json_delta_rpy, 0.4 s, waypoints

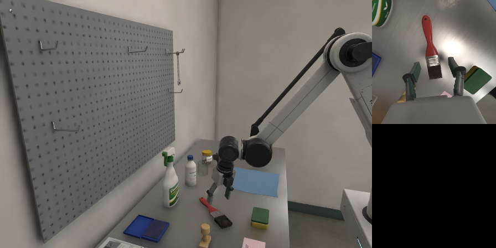R 642 46 934, 17 -17 -97, -70 -71 0, 74. Camera 448 927 1500, 34 -90 -26, -94 -35 -1

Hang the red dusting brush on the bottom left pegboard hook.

{"arm": {"position": {"x": 13.7, "y": -3.2, "z": -35.9}, "rotation": {"roll": 0.3, "pitch": 0.1, "yaw": -0.6}, "grip": 0.56}}
